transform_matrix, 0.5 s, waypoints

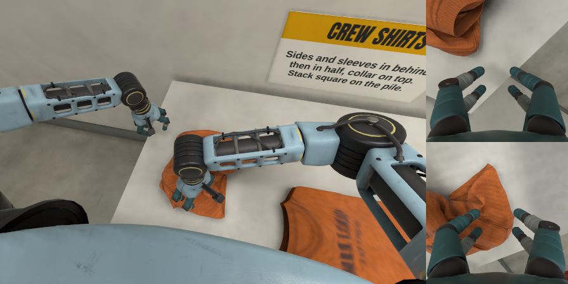R 259 98 919, -5 3 -100, -89 45 6, 54, tips 19 -35 131, 19 35 131, -19 35 131, -19 -35 131. L 470 303 891, 14 0 -99, -56 82 -9, 41, tips 19 29 131, 19 -28 131, -19 -28 131, -19 28 131. Base. Head 12 60. Camera 119 16 1485, 48 10 -87, 20 -98 0
right matrix: -0.449 -0.892 -0.052 0.259 -0.894 0.448 0.027 0.098 -0.001 0.058 -0.998 0.919; gripper: 0.054; thumb: 0.019 -0.035 0.131; index: 0.019 0.035 0.131; middle: -0.019 0.035 0.131; ring: -0.019 -0.035 0.131
left matrix: -0.813 -0.564 0.145 0.470 -0.571 0.821 -0.003 0.303 -0.117 -0.085 -0.989 0.891; gripper: 0.041; thumb: 0.019 0.029 0.131; index: 0.019 -0.028 0.131; middle: -0.019 -0.028 0.131; ring: -0.019 0.028 0.131
base: 0.000 0.000 0.000
head: 0.202 1.051

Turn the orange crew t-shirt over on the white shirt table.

right matrix: -0.499 -0.865 -0.061 0.257 -0.867 0.497 0.036 0.183 -0.001 0.071 -0.997 0.863; gripper: 0.055; thumb: 0.019 -0.036 0.131; index: 0.019 0.036 0.131; middle: -0.019 0.036 0.131; ring: -0.019 -0.036 0.131
left matrix: -0.813 -0.564 0.145 0.470 -0.570 0.821 -0.003 0.303 -0.117 -0.085 -0.989 0.891
head: 0.201 1.051
